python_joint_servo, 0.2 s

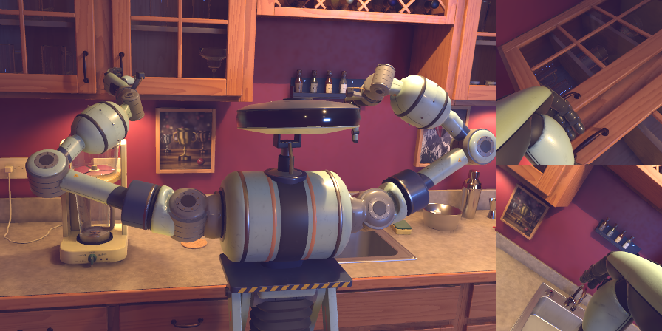R joints 156 67 -80 131 -73 103 -114, 304 -254 1448, 30 0 -95, 95 0 30, 96, tips 15 -12 123, 21 106 124, 4 106 125, -13 107 122. L joints 125 73 -92 116 19 -59 159, 590 376 1561, 91 -38 18, -34 -92 -20, 42, tips 15 -19 124, 21 -75 125, 4 -75 125, -12 -76 122. Torso joints 498. Camera -1094 326 1709, 95 -20 -25, -19 -98 4
right.servo_j([2.718, 1.175, -1.388, 2.284, -1.281, 1.791, -1.993])
right.gripper.move(0.096)
right.move_thumb(0.015, -0.012, 0.123)
right.move_index(0.021, 0.106, 0.124)
right.move_middle(0.004, 0.106, 0.125)
right.move_ring(-0.013, 0.107, 0.122)
left.servo_j([2.177, 1.266, -1.605, 2.016, 0.330, -1.037, 2.782])
left.gripper.move(0.042)
left.move_thumb(0.015, -0.019, 0.124)
left.move_index(0.021, -0.075, 0.125)
left.move_middle(0.004, -0.075, 0.125)
left.move_ring(-0.012, -0.076, 0.122)
torso.move(0.498)

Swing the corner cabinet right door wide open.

right.servo_j([2.714, 1.196, -1.385, 2.304, -1.280, 1.790, -1.995])
left.servo_j([2.014, 1.223, -1.513, 1.996, 0.145, -1.129, 2.982])
left.move_thumb(0.015, -0.018, 0.124)
